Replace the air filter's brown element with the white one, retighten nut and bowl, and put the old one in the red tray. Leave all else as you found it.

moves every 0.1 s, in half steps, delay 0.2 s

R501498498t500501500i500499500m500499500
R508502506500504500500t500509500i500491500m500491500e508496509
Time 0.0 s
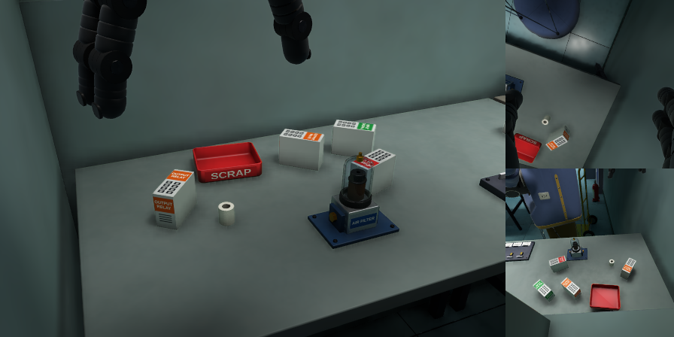C528 R492520340500600500421499439152t500408677i515590678m485590678e573436415

R517510521500510500500t500512500i500488500m500488500e523488520
R529518537500514500500t500511499i500489499m500489499e540480533
R539526555500518500500t500508499i500490499m500490499e555474544
R548532566500520500500t500506500i500489500m500489500e567468551
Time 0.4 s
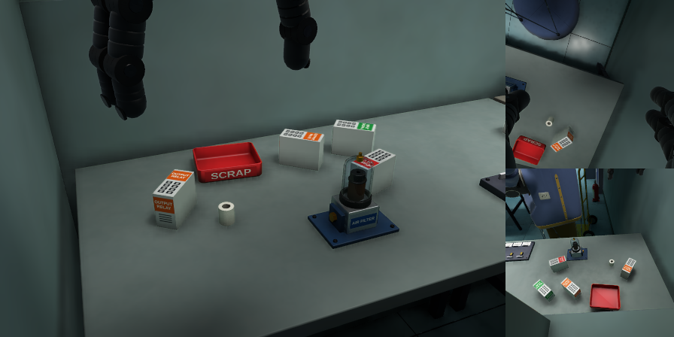C528 R494522343500600500418500443138t500419677i515580679m485580679e575434417

R553536573500520500500t500506500i500488500m500488500e573470556
R555540577500520500500t500506500i500488500m500488500e562492570
R556540578500520500500t500507500i500488500m500488500e549514585
R553542578500520500500t500508500i500488500m500488500e541526589
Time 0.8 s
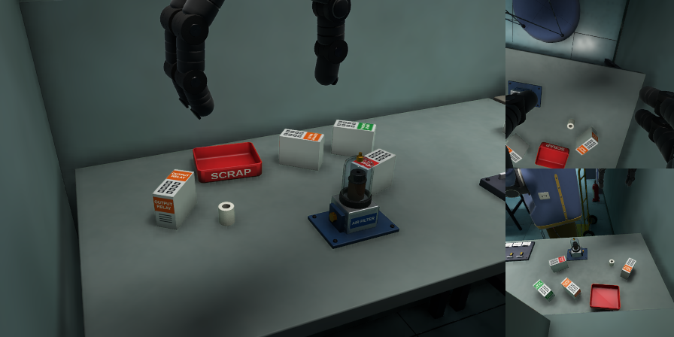C528 R504529357500600500411500455116t500427677i515566678m485566678e588428426

R553542578500520500500t500509500i500488500m500488500e541528584
R555540577500520500500t500509500i500488500m500488500e543528578
R555540577501520498500t500509500i500495500m500495500e546528575
R554540574501520498500t500509500i500495500m500495500e546530572
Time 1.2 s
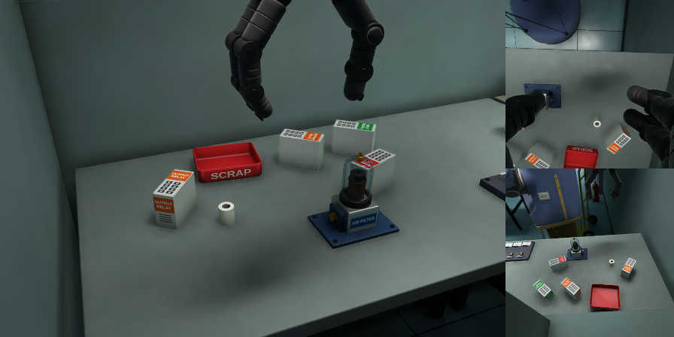C528 R515539375499600500405499469092t500437677i515551678m485551678e598432445

R553542576501520498500t500510500i500496500m500496500e550532570
R552542577501520498500t500510500e552532567
R553542576501520498500t500503500i500496500m500496500e554532564
R551540572501520498500t500513498i500488498m500488498e556530558
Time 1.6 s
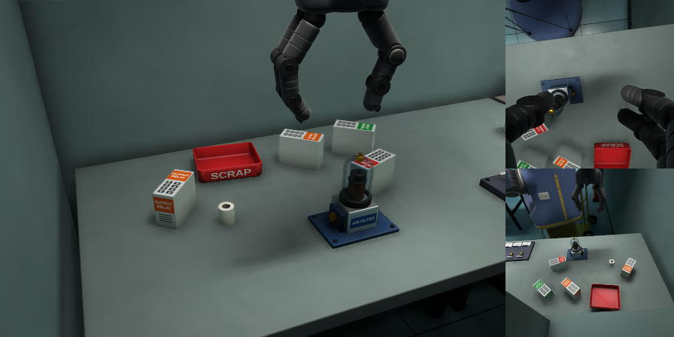C528 R527548393499600500401499484074t500449677i515545678m485545678e609438461

R549538568501520498500t500503500i500498500m500498500e556532555
R543532563501520498500t500512498i500494499m500494499e551530549
R537528553501520498500t500497501i500506501m500506501e545526540
R530522540503518500500e535520529
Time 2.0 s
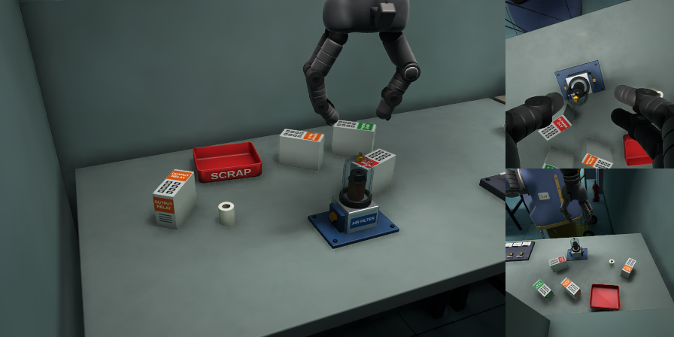C528 R538557409499600499400499499058t500457676i515538677m485538677e622445474

R523516530503516500500e527518523
R512508517500512500500t500498500e518512516
hold
hold
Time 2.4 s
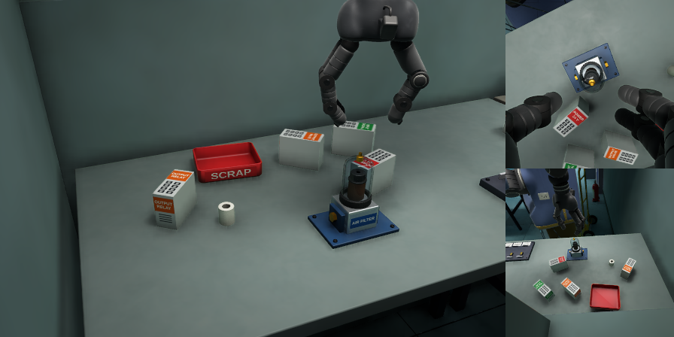C528 R544562418499600500401499512065t500455677i515543678m485543678e630450481

hold
hold
hold
hold
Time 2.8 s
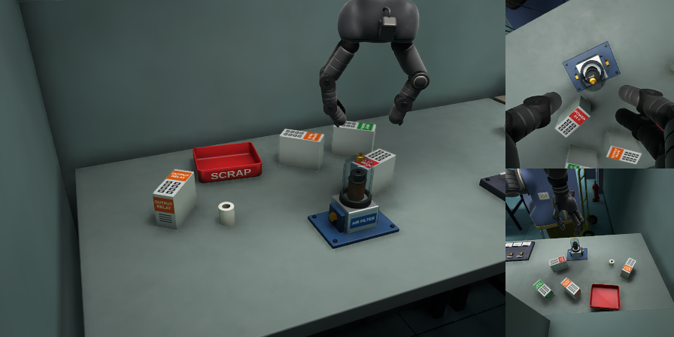C528 R544562418499600500401499514065t500455677i515543678m485543678e631450481

R501496496
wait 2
R498500496
R493514490
R491532483501504498500
R494556485501506498500
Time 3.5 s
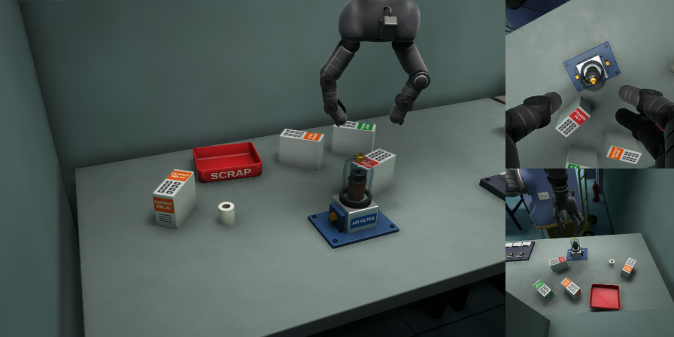C528 R544562418499600500401499514065t500455677i515543678m485543678e631450481

R496570492500506500500
R500572497500504500500e473544519
R501566498502506501500e475538516
R501556496502506501500e478534513
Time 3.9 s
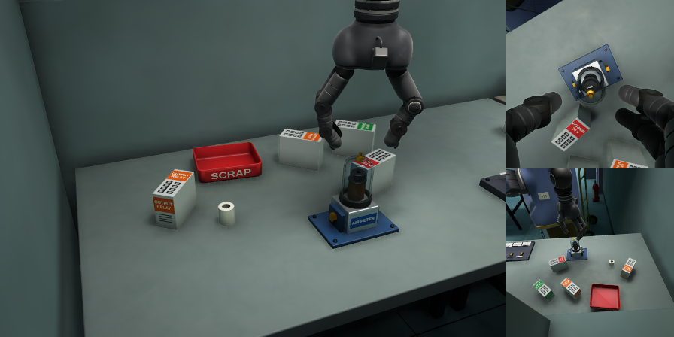C528 R543573416500600500401500517065t500455677i515543678m485543678e623457483

R499546494500506500500
R501534496500504500500
R501522498502504501500
R500510497
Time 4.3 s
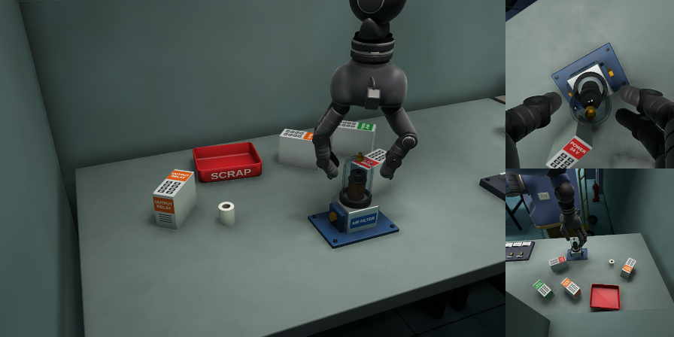C528 R543586416500600500402500521065t500455677i515543678m485543678e617464486

hold
hold
hold
Rt500505500i500495500m500495500
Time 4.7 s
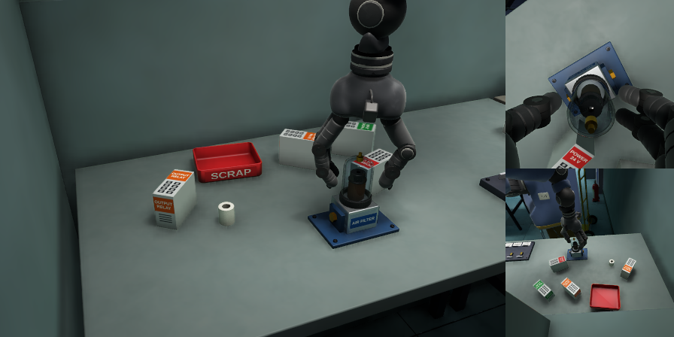C528 R543590416500600501403500523065t500455677i515543678m485543678e615466486

hold
Rt500505500i500495500m500495500
Rt500505500i500495500m500495500
Rt500505500i500495500m500495500
Rt500505500i500495500m500495500
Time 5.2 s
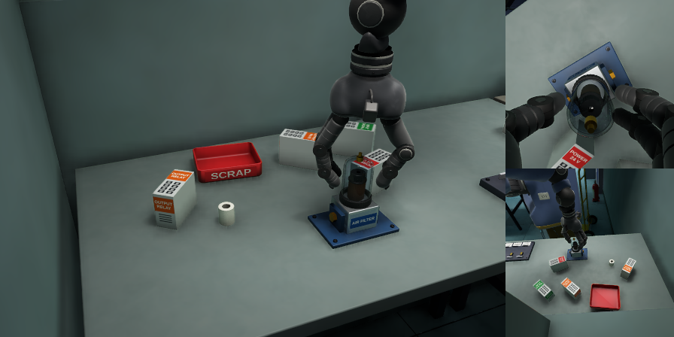C528 R543590416500600501403500523056t500460677i515538678m485538678e616466486

Rt500505500i500495500m500495500
Rt500505500i500495500m500495500
Rt500501500i500495500m500495500
Rt500501500i500499500m500499500
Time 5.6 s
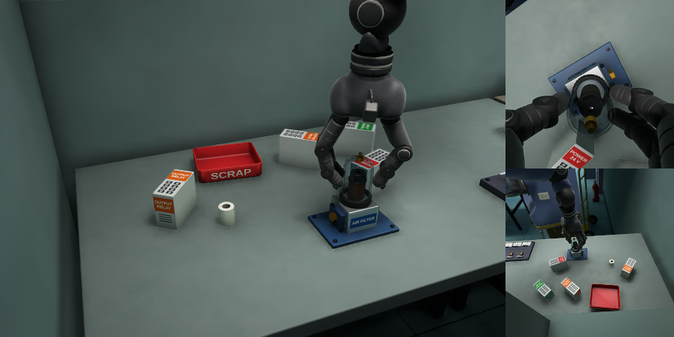C528 R543590416500600501403500523045t500466677i515532678m485533678e616466486

Rt500510497i500493498m500493498
Rt500520494i500487496m500486496
Rt500526491i500481494m500480494
hold
R500498497500490500500m500480494
R500498497498474499500
R500498497498452499500e507496500
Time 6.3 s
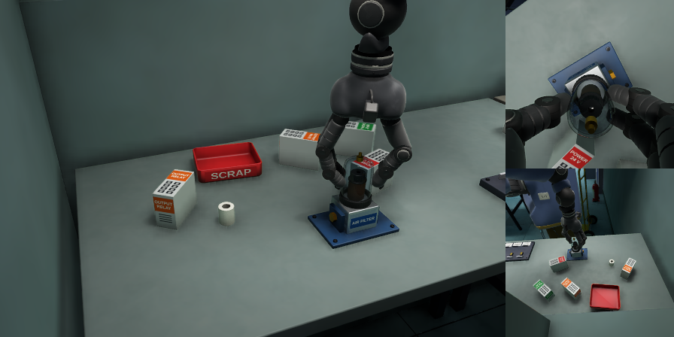C528 R543590416500600501403499522040t500468676i515530678m485531678e616466486

R500496497500426500500
R500496497500408500500e505490496
R500498497500402500500
R500496497500402500500e505490496
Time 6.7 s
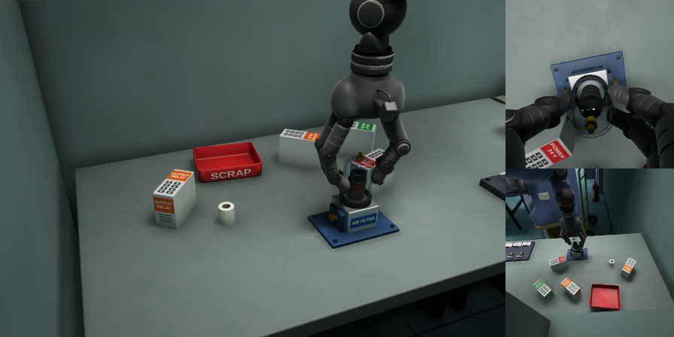C528 R543590416500600500402500481040t500468676i515530678m485531678e616465486

R498496496498404499500
R498498496498404499500e504488495
R498496496500404500500
R499496494500404500500
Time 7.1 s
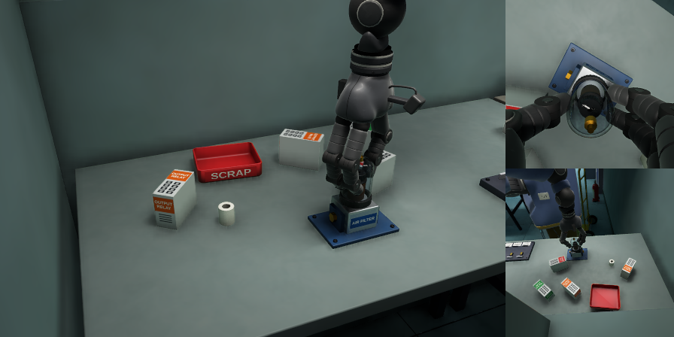C528 R543590416500600500439500421040t500468676i515529678m485531678e617462485

R499496494500406500500e505488494
R499498494498406499500
R499496494498404499500e504490495
R499496494497404500500
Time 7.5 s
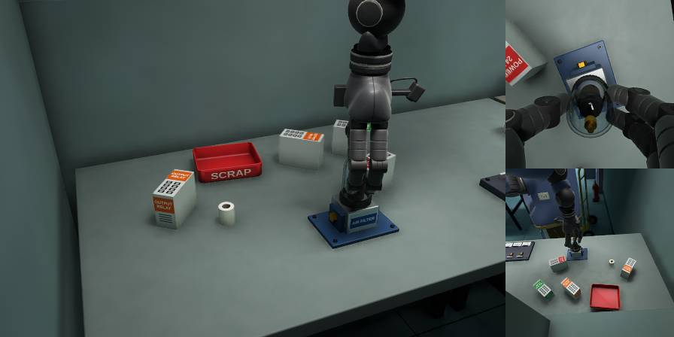C528 R543590416500600500505500400040t500467676i515529678m485530678e617459483

R502498494499404502500e506488495
R502496494500404500500
R500496493498406499500
R502496494498404499500e505490494
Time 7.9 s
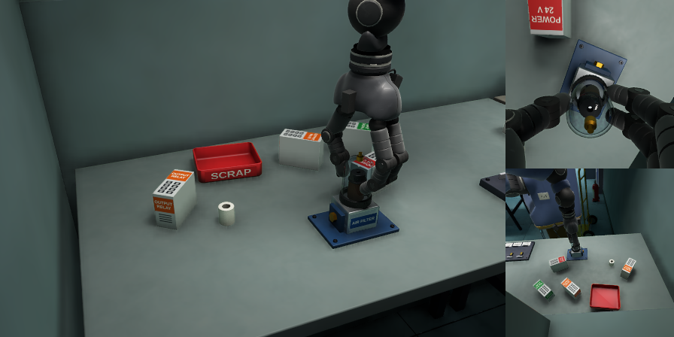C528 R543590416500600500569500428040t500467676i515529678m485530678e617456481

R502496494498404499500
R502498494498404499500e500488490
R502496494498406499500
R502496494500406500500
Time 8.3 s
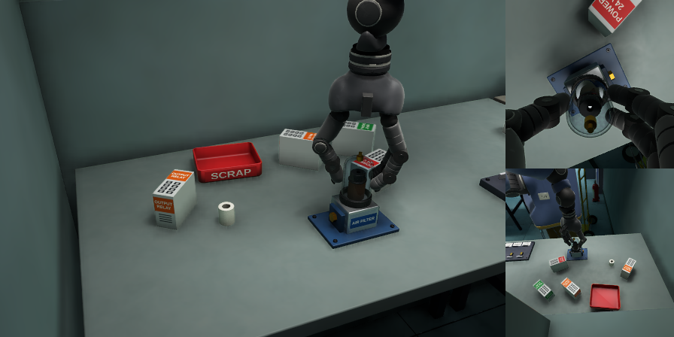C528 R542590416500600500600500490040t500467676i515529678m485530678e617453479

R504496495500404500500e501488488
R504496495498404499500
R504496495500406497500e500486490
R504496495501406498500
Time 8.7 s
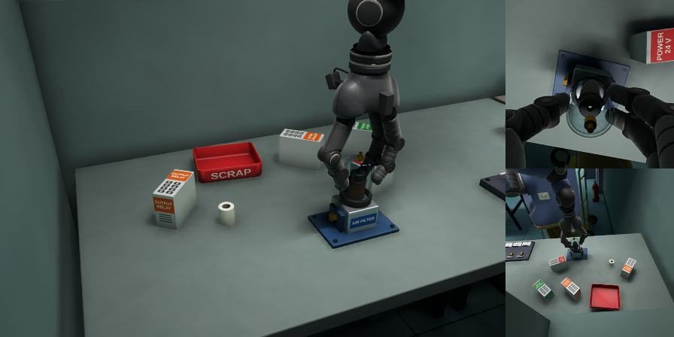C528 R542589416500600500582500558040t500467676i515529678m485530678e617450476

R504496495500404500500e501486488
R504496495498404499500
R504496498500406500500
R504496498500406500500e504486488
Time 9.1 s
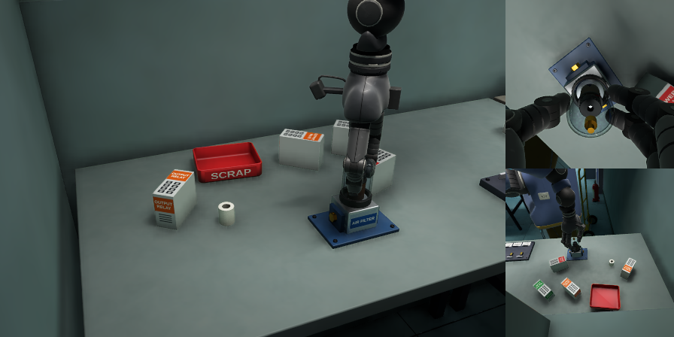C528 R542589416500600500524500597040t500467676i515529678m485530678e617447474

R502496497500404500500
R502496497501404498500
R502496497500406500500e503488490
R501496498500420500500
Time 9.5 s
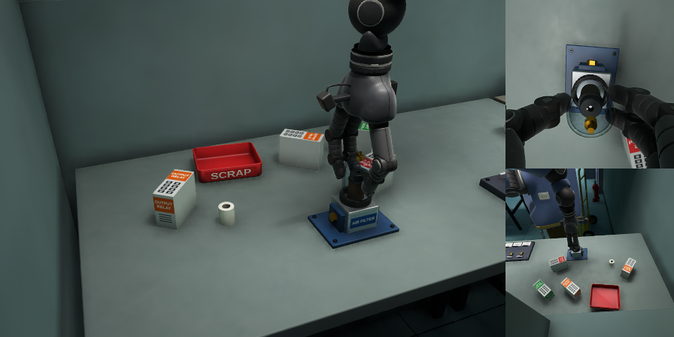C528 R542589416499600500455500589040t500467676i515529678m485530678e617444471

R501496498500456500500
hold
hold
Rt500522493i500485496m500484496
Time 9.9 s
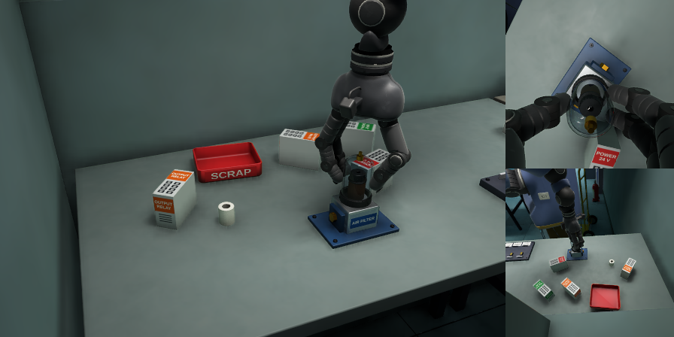C528 R542589416499600500420499560040t500467676i515529678m485530678e617442469

Rt500509498i500494499m500493499
R501496498501504498500t500499500i500501500m500501500
R501498498501512498500t500498500i500502500m500502500
R501498498500544500500t500497500i500503500m500502500
R501498498500580500500t500496500i500503500m500503500e503514515
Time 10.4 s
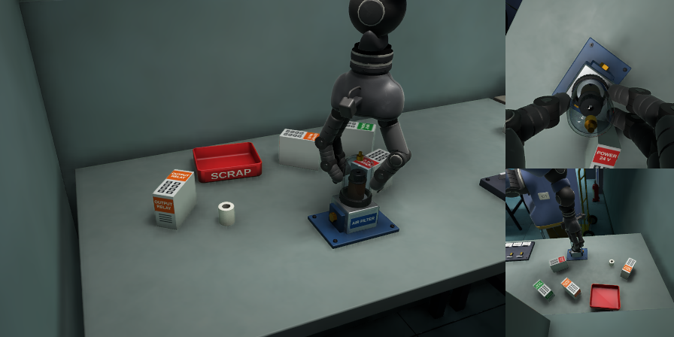C528 R542589416500600500422500562043t500466677i515531678m485532678e617442469

R501498498500596500500t500497500i500503500
R498498496502596501500t500499500i500503500e499514512
R498500496503596500500i500503500m500502500
R498500496501596498500t500499500e498516513
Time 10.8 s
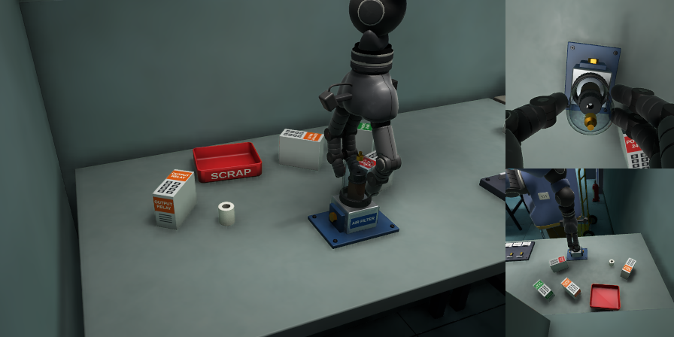C528 R543589416500600500468500595050t500462677i515534678m485535678e618444471

R498498496500596500500
R500496497502596501500e504516515
R501498498502596501500
R500500497500596500500e501516516
